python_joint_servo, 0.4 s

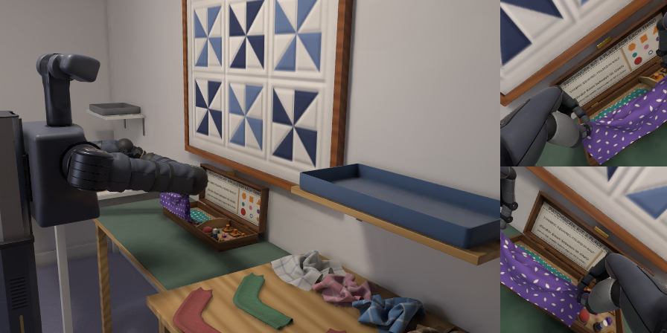R joints 76 -3 -91 91 21 -86 93, 537 170 169, 29 12 -95, 95 7 30, 0, tips 15 39 124, 17 53 125, 7 44 65, -10 43 58, -22 41 53. L joints 10 73 -13 116 53 -43 32, 542 354 180, 29 -14 -95, -95 10 -31, 0, tips 16 -40 123, 17 -54 124, 6 -45 63, -10 -43 56, -22 -41 51. Torso joints 631. Base. Camera -282 -1462 705, 55 80 -23, 82 -57 1
right.servo_j([1.319, -0.055, -1.586, 1.595, 0.365, -1.496, 1.628])
right.gripper.move(0.000)
right.move_thumb(0.015, 0.039, 0.124)
right.move_index(0.017, 0.053, 0.125)
right.move_middle(0.007, 0.044, 0.065)
right.move_ring(-0.010, 0.043, 0.058)
right.move_little(-0.022, 0.041, 0.053)
left.servo_j([0.182, 1.269, -0.236, 2.024, 0.928, -0.748, 0.560])
left.gripper.move(0.000)
left.move_thumb(0.016, -0.040, 0.123)
left.move_index(0.017, -0.054, 0.124)
left.move_middle(0.006, -0.045, 0.063)
left.move_ring(-0.010, -0.043, 0.056)
left.move_little(-0.022, -0.041, 0.051)
torso.move(0.631)
base.move(0.000, 0.000, 0.000)

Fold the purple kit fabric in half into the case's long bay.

right.servo_j([1.326, -0.120, -1.612, 1.386, 0.301, -1.350, 1.614])
right.move_thumb(0.016, 0.050, 0.120)
right.move_index(0.018, 0.042, 0.121)
right.move_middle(0.007, 0.045, 0.064)
right.move_ring(-0.010, 0.043, 0.057)
right.move_little(-0.022, 0.042, 0.052)
left.servo_j([0.337, 1.148, -0.315, 1.843, 0.952, -0.708, 0.395])
left.move_thumb(0.017, -0.050, 0.119)
left.move_index(0.019, -0.044, 0.120)
left.move_ring(-0.010, -0.044, 0.056)
left.move_little(-0.021, -0.042, 0.052)
